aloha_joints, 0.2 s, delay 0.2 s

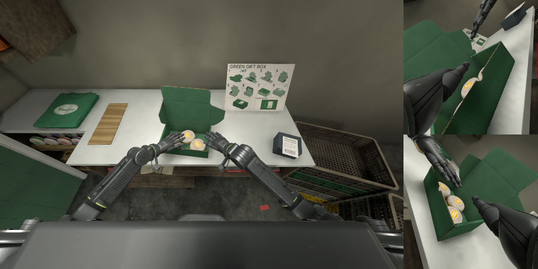R joints 7 30 -39 118 13 -54 19, 440 -63 938, 20 12 -97, 83 51 23, 24, tips 47 87 62, 22 119 83, 4 128 86, -15 122 82, -33 103 72. L joints 0 34 -24 103 54 -34 -28, 467 144 893, 25 -23 -94, -70 63 -34, 24, tips 47 -87 63, 22 -118 84, 4 -129 86, -15 -121 82, -33 -103 71. Torso joints 862. Base. Head 0 55. Camera 124 1 1521, 57 0 -82, 0 -100 0
[0.005, 0.600, -0.422, 1.796, 0.947, -0.595, -0.487, 0.30, 0.047, -0.087, 0.063, 0.022, -0.118, 0.084, 0.004, -0.129, 0.086, -0.015, -0.121, 0.082, -0.033, -0.103, 0.071, 0.114, 0.528, -0.683, 2.067, 0.227, -0.938, 0.331, 0.30, 0.047, 0.087, 0.062, 0.022, 0.119, 0.083, 0.004, 0.128, 0.086, -0.015, 0.122, 0.082, -0.033, 0.103, 0.072, 0.862, 0.000, 0.000, 0.000, 0.000, 0.960]

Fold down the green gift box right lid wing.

[0.070, 0.451, -0.519, 1.608, 0.878, -0.512, -0.538, 0.30, 0.047, -0.087, 0.063, 0.022, -0.120, 0.081, 0.004, -0.129, 0.086, -0.015, -0.121, 0.082, -0.033, -0.103, 0.071, 0.290, 0.808, -0.625, 2.021, 0.744, -1.004, 0.119, 0.30, 0.047, 0.087, 0.062, 0.022, 0.122, 0.080, 0.004, 0.129, 0.086, -0.015, 0.122, 0.082, -0.034, 0.103, 0.072, 0.862, 0.000, 0.000, 0.000, -0.001, 0.960]
